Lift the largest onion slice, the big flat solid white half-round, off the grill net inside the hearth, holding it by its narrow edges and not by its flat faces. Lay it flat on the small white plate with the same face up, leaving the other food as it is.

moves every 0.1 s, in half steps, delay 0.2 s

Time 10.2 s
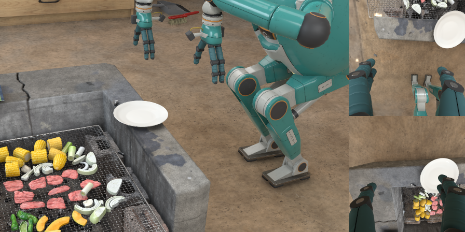C528 R480672704500600500540500409126t500425646i512574647m488574647e494621776 L535649612499600500459500591126t500575645i512426647m488426647e598601574

hold
R500506500e499514497 L500506500e497516498
R500522500e498542496 L498520499e492544497
R500540500501500498500e496570495 L498538499501500498500e487572494
R498550499e495580494 L498550499e486582493
R498554499e495580497 L500554500e487584494
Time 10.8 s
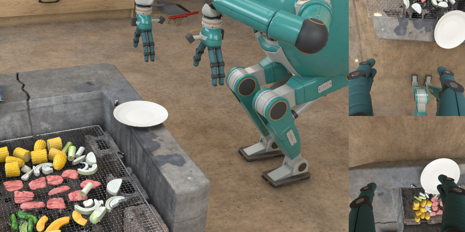C528 R480675704500600500540500409126t500425646i512574647m488574647e494624776 L535652612499600500459500591126t500575645i512426647m488426647e597605573

R500546500e495570497 L500548500e489572495
R500538500e494560498 L500540500e491562496
R500538500e494556498 L502538501e491558496
R500538500499500502500e497556498 L502538501e492560497
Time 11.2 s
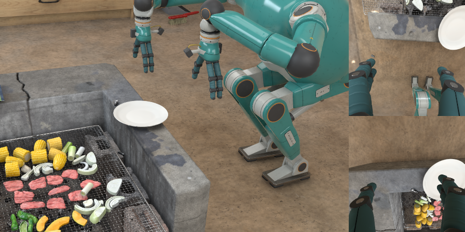C528 R480686704500600501540500408126t500425646i512574647m488574647e493641775 L534663612500600500459500591126t500575645i512426647m488426647e595622572

R500534500e499552497 L500534500499500502500e491554499
R502526501e501542496 L502524501e493544500
Re501522496 L502512501e494526501
hold
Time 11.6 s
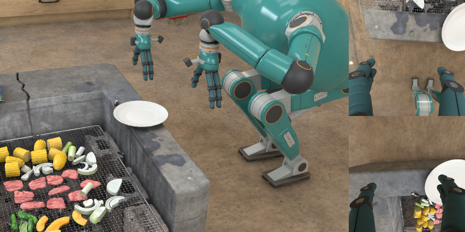C528 R480693704500600500540500408126t500425646i512574647m488574647e492653774 L535671612499600499459500591126t500575645i512426647m488426647e593635571

hold
hold
hold
Li500502499m500502499
Li500513503m500513503
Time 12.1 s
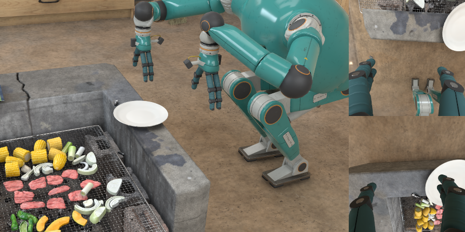C528 R480694704499600500540500408126t500425646i512574647m488574647e493656774 L535672612499600499459500591126t500575645i512426647m488426647e593638572

Li500521505m500521505
Li500521504m500521504
Li500521503m500521503
Li500521501m500521501
Li500521500m500521500
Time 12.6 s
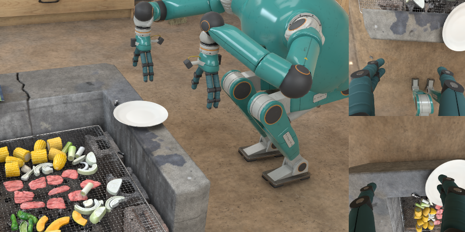C528 R480694704499600500540500408126t500425646i512574647m488574647e493656774 L535672612499600499459500591111t500575646i512447651m488447651e593638572

Li500521499m500521499
Li500521497m500521497
Li500520496m500520496
Li500520494m500520494
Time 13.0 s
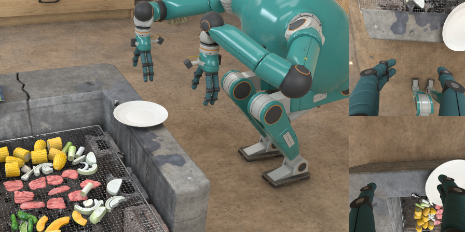C528 R480694704499600500540500408126t500425646i512574647m488574647e493656774 L535672612499600499459500591086t500575646i512471651m488471651e593638572

Li500519493m500519493
L497500501i500505498m500505498
L485502497500496500500i500505498m500505498e494494501
L468506493501490503500i500505497m500505497e489484502
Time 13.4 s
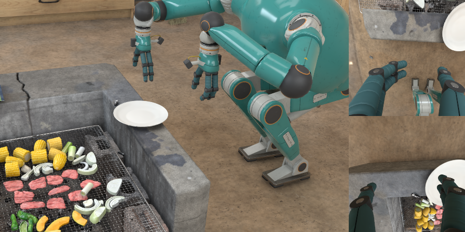C528 R480694704499600500540500408126t500425646i512574647m488574647e493656774 L535672612499600499459500591063t500575645i512495644m488495644e593638572

L440514486501480506500i500505498m500505498e477482506
L415522479500472507500i500504498m500504498e459498514
L405528476500468507500i500503498m500503498e450516520
L405534476500468510500e451522522
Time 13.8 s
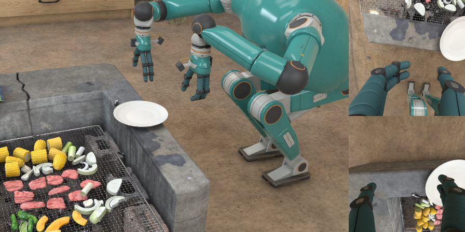C528 R480694704499600500540500408126t500425646i512574647m488574647e493656774 L525674610497600500449499586059t500575645i512499642m488499642e590636572

L405542476500468510500
L408548479500466510500i500502498m500502498
L414554480499466509500
L417562480499468509500
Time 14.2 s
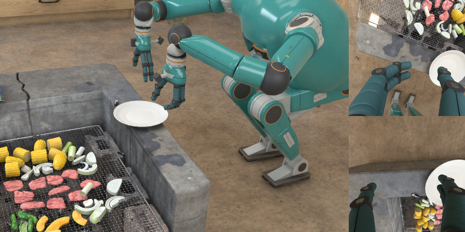C528 R480694704499600500540500408126t500425646i512574647m488574647e493655774 L505681605492600499431495572057t500575645i512501641m488501641e579639577

L422570483500468510500i500501498m500501498
L428578485499466512500
L439584487499466512500i500501499m500501499
L446592487500468510500
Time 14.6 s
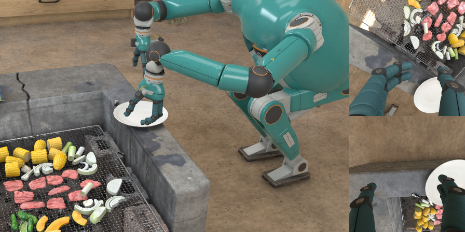C528 R480694704499600500540500408126t500425646i512574647m488574647e493656774 L488695601486599497416490553055t500575645i512503638m488503638e569646585

L456598490500468510500
L466600494499468509500
L473604496499468509500
L482604498502470508500
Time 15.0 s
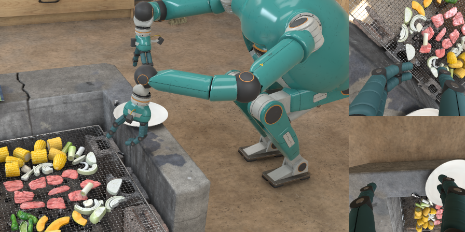C528 R480694704499600500540500408126t500425646i512574647m488574647e493656774 L477714598481598493407484532054t500575645i512504638m488504638e562654592

L491588499501482506500
L496568499
L497548501
L500530500499500502500
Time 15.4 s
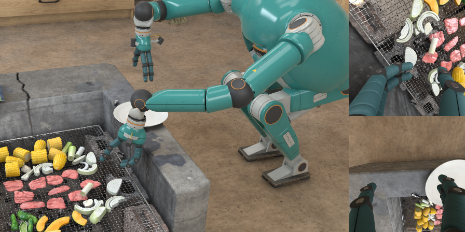C528 R480694704499600500540500408126t500425646i512574647m488574647e493656774 L473734597478597490403480516054t500575645i512504638m488504638e559663600

hold
hold
L500500500
hold
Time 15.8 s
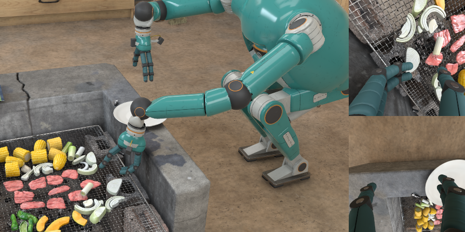C528 R480694704499600500540500408126t500425646i512574647m488574647e493656774 L473739597478597490403479516054t500575645i512504638m488504638e559666603

hold
L501504498501500498500
L501508496
L501510496501500498500
L501510498502500497500
L501510498
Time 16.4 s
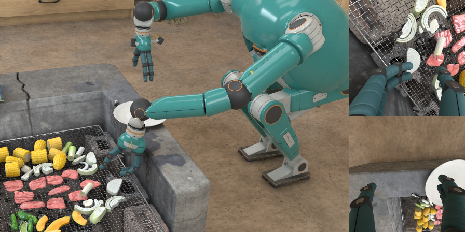C528 R480694704499600500540500408126t500425646i512574647m488574647e493656774 L473740597478597490403480516054t500575645i512504638m488504638e558666604

L501510498501500498500
L502512497501500498500
L501512496502500497500
L499510497
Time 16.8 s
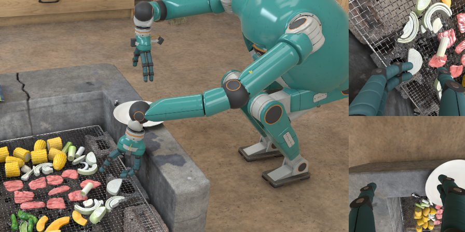C528 R480694704499600500540500408126t500425646i512574647m488574647e493656774 L473742596480598491403482516054t500575645i512504638m488504638e557666605

L500510500501502498500
L501512498501502498500
L500512500502500497500
L500510500
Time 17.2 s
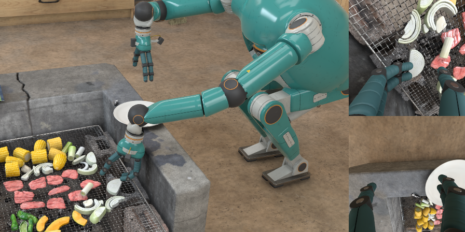C528 R480694704499600500540500408126t500425646i512574647m488574647e493656774 L474745596482598492403483516054t500575645i512504638m488504638e556667608

L500510500501500498500
L500510500
L499510502
L498512499
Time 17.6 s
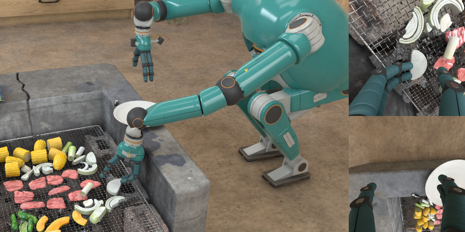C528 R480694704499600500540500408126t500425646i512574647m488574647e493656774 L474747596483598494402485516054t500575645i512504638m488504638e554667611

L498512499
L500510500
L501510498
L500512500
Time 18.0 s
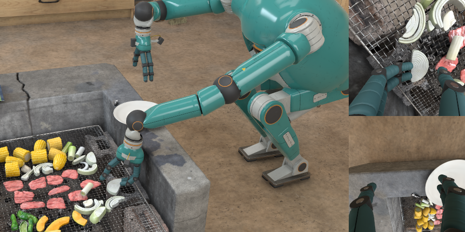C528 R480694704499600500540500408126t500425646i512574647m488574647e493656774 L474750596484598494402485516054t500575645i512504638m488504638e552667614

L500512500
L500512500
L500512500
L501512503
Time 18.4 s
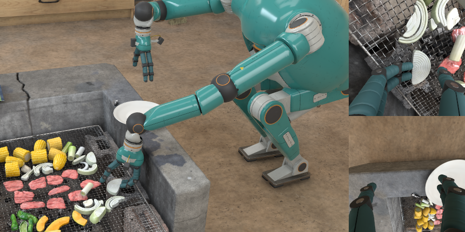C528 R480694704499600500540500408126t500425646i512574647m488574647e493656774 L474752596484598494402485516054t500575645i512504638m488504638e550667617

L503510499498500499500
L502506501e498502506
Le502502497
hold
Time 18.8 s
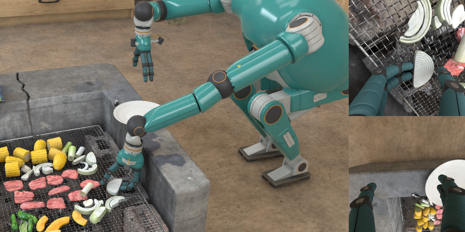C528 R480694704499600500540500408126t500425646i512574647m488574647e493656774 L474755596484598494402485516054t500575645i512504638m488504638e548666622

R500500500
hold
hold
Lt500501499
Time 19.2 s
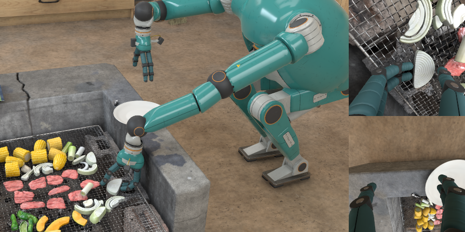C528 R480694704499600500540500408126t500425646i512574647m488574647e493656774 L474755596484598493402485516054t500576645i512504638m488504638e548667622

Lt500500499
hold
Lt500497501
Lt500496502
Lt500495502
Lt500497501
Lt500499500
Lt500499500
Lt500499500
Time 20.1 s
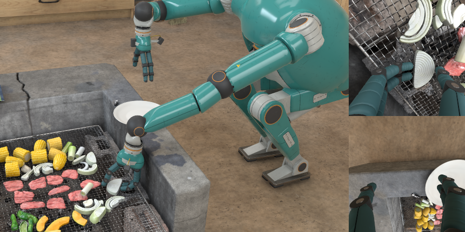C528 R480694704499600500540500408126t500425646i512574647m488574647e493656774 L474755596484598493402485516049t500570647i512504638m488504638e548667622

Lt500498500
Lt500498500
Lt500498500
Lt500497501
Lt500497501
hold
Lt500498500
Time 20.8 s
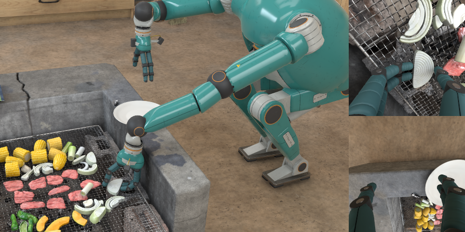C528 R480694704499600500540500408126t500425646i512574647m488574647e493656774 L474755596484598493402485516046t500567647i512504638m488504638e548667622

Lt500500499
Lt500501499
Lt500499500
Lt500497501
Lt500496501
hold
Lt500497500
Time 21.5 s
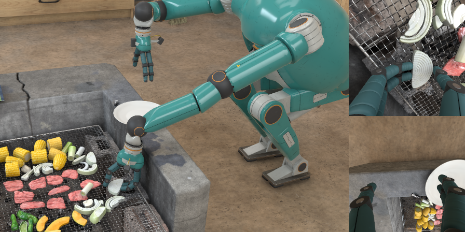C528 R480694704499600500540500408126t500425646i512574647m488574647e493656774 L474755596484598493402485516043t500564647i512504638m488504638e548667622

Lt500493501
Lt500492501i500501499m500501499
Lt500493502
Li500502498m500502498
Li500503498m500503498
Li500504498m500504498
hold
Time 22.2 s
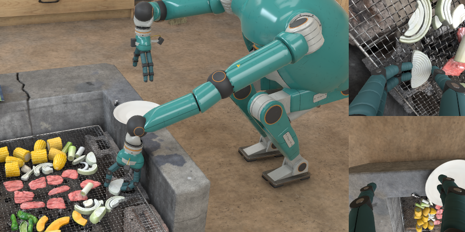C528 R480694704499600500540500408126t500425646i512574647m488574647e493656774 L474755596484598493402485516040t500560648i512503638m488503638e548667622

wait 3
L500492500
L502480501
L502462501
L502442501
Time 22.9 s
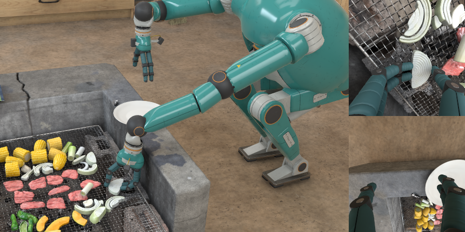C528 R480694704499600500540500408126t500425646i512574647m488574647e493656774 L474754596484598493402485516039t500561648i512504637m488504637e549667620

L501418503
L501400506
L503394514
L505394521
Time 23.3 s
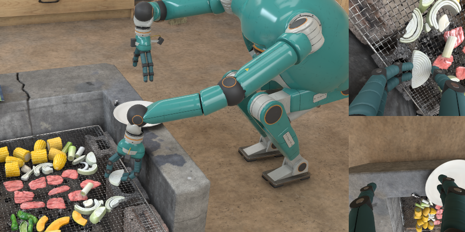C528 R480694704500600500540500408126t500425646i512574647m488574647e493656774 L474742596484598493402485516039t500561648i512504637m488504637e555665606

L507398532e512470472
L510402543
L514412558
L518422570
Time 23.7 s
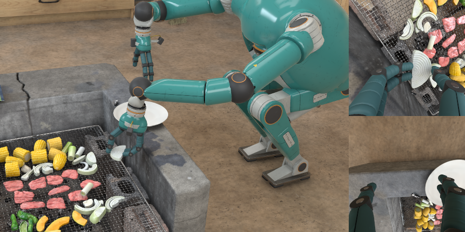C528 R480694704500600500540500408126t500425646i512574647m488574647e493656774 L475720601484598493402485516039t500561648i512504637m488504637e559657597

L521438580
L521452589
L525468599
L525482602
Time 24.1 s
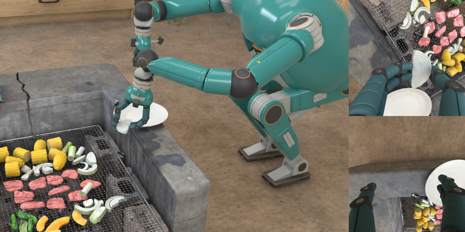C528 R480694704499600500540500408126t500425646i512574647m488574647e493656774 L479703615483598493402485516039t500561648i512504637m488504637e559652595

L526498600
L527510603
L526528600
L523542591501500498500
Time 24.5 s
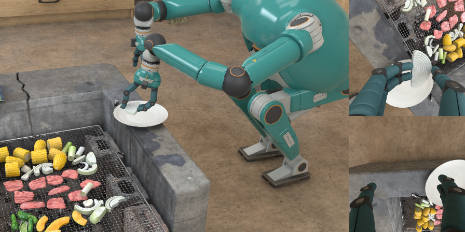C528 R480694704500600500540500408126t500425646i512574647m488574647e493656774 L485699636483598493402485516039t500561648i512504637m488504637e556653599

L517550567
L511548544
L507538522
L504526508
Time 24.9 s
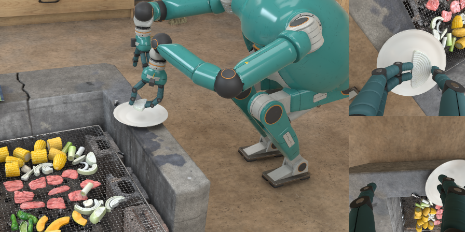C528 R480694704499600500540500408126t500425646i512574647m488574647e493656774 L490707655484598493402485516039t500561648i512504637m488504637e552659607

L502512501
L499504502
hold
hold
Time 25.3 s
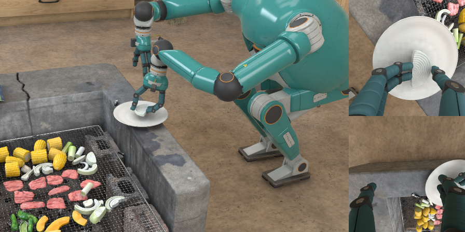C528 R480694704499600500540500408126t500425646i512574647m488574647e493656774 L491713658484599493402485516039t500561648i512504637m488504637e552662609

hold
L498504499
L499510497
L501512498
L500510500
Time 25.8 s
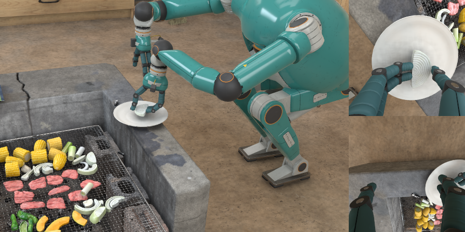C528 R480694704499600500540500408126t500425646i512574647m488574647e493656774 L490713658484599493402485516039t500561648i512504637m488504637e552662609

L500512500
L500512500
L500512500
L500512500
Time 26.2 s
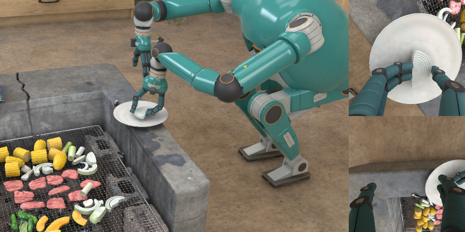C528 R480694704499600500540500408126t500425646i512574647m488574647e493656774 L490716657484599494402485516039t500561648i512504637m488504637e553664609

L500512500
L500500500
hold
hold
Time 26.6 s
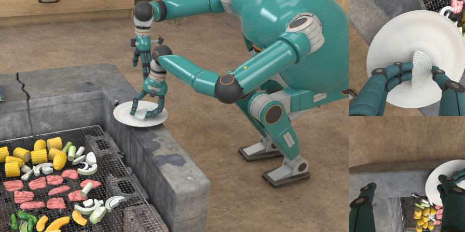C528 R480694704499600500540500408126t500425646i512574647m488574647e493656774 L490718657484598494402485516039t500561648i512504637m488504637e553665610

hold
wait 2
Lt500499500i500500501m500500501
Lt500507498
Lt500498501
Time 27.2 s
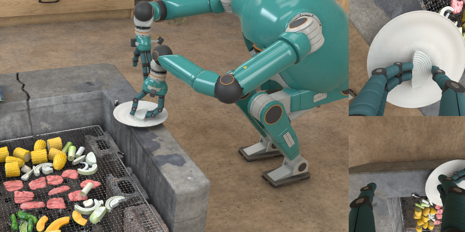C528 R480694704499600500540500408126t500425646i512574647m488574647e493656774 L490717657484598494402485516039t500561648i512504637m488504637e553664610

Li500501499m500501499
Lt500497502
Lt500497502i500500499
hold
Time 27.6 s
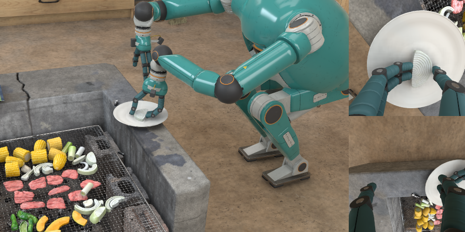C528 R480694704499600500540500408126t500425646i512574647m488574647e493656774 L490718657484599493402485516041t500562648i512504638m488504638e553664610

Lt500499501i500500499
Lt500502500i500501499m500501499
Lt500505499
Lt500507498
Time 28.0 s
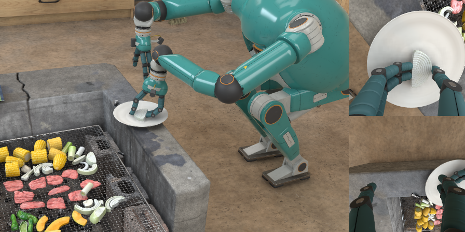C528 R480694704499600500540500408126t500425646i512574647m488574647e493656774 L490717657484598494402485516042t500563649i512503637m488504638e553664610

Lt500507498
Lt500506498
hold
L503496499
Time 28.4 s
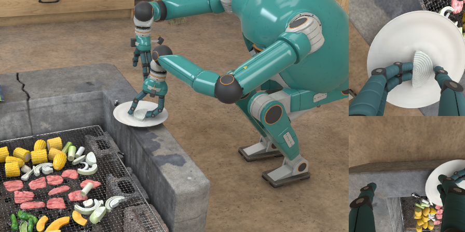C528 R480694704499600500540500408126t500425646i512574647m488574647e493656774 L490718657484599493402485516048t500570647i512504637m488504637e553664610

L506492499
L504488501t500501500
L502480501
L500462500t500501500
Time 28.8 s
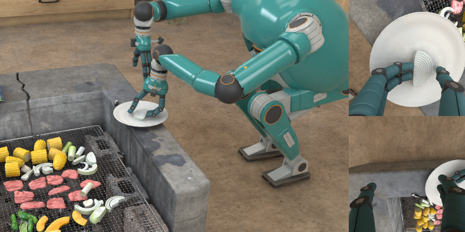C528 R480694704499600500540500408126t500425646i512574647m488574647e493656774 L491717657484599493402485516051t500572646i512504637m488504637e553664609

L501444498t500502499
L501432498t500503499
L501424498
L500418500
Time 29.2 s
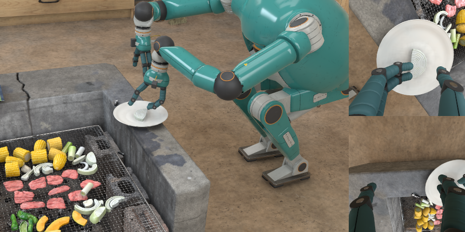C528 R480694704499600500540500408126t500425646i512574647m488574647e493656774 L491707657484598494402485516053t500574646i512504637m488504637e552661608

L502422501t500502499e484440492
L502440501t500502499e488440489
L501462498t500502499e494458491
L501484498e498482496
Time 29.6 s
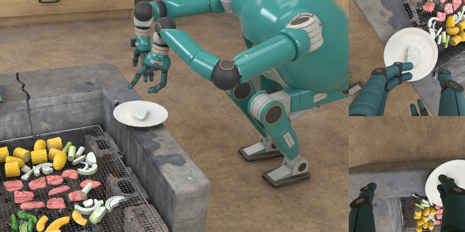C528 R480694704499600500540500408126t500425646i512574647m488574647e493656774 L492691657484598494402485516055t500577645i512504637m488504637e549651607

L500496500
hold
hold
hold
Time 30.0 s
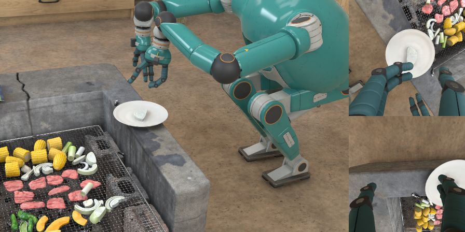C528 R480694704499600500540500408126t500425646i512574647m488574647e493656774 L492687657484599494402485516057t500578644i512504637m488504637e548646606

hold
hold
hold
hold
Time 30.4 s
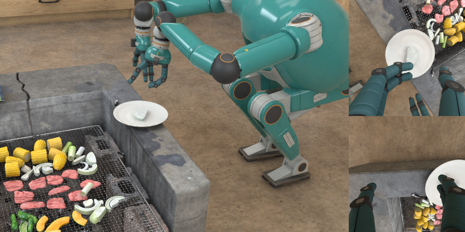C528 R480694704499600500540500408126t500425646i512574647m488574647e493656774 L492687657484599494402485516057t500578644i512504637m488504637e548646606

hold
hold
hold
hold
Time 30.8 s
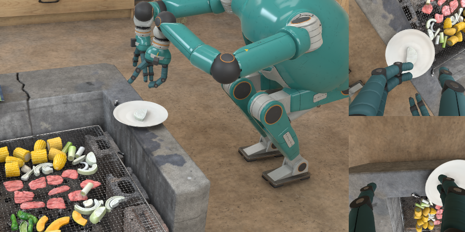C528 R480694704499600500540500408126t500425646i512574647m488574647e493656774 L492687657484599494402485516057t500578644i512504637m488504637e548646606

done
